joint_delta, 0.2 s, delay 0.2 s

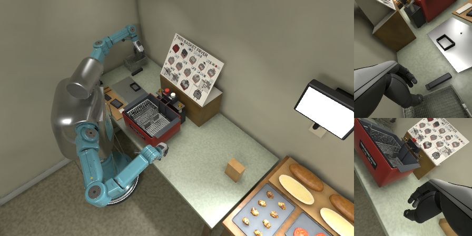R joints 64 83 -45 118 101 -65 -18, 442 -319 980, 0 0 -100, 64 77 0, 18, tips 16 30 125, 22 63 125, 4 63 125. L joints 75 83 -57 53 104 -89 -75, 393 659 940, -18 18 -97, -69 68 25, 30, tips 15 -24 124, 21 -69 126, 4 -69 125. Torso joints 246. Base. Camera 414 -973 2139, 11 61 -78, 98 -19 -1

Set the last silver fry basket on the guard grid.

R500500500500500500500501t500499500i500500500m500500500 L569465422413499442311501t500500500i500500500m500499501 B500500500
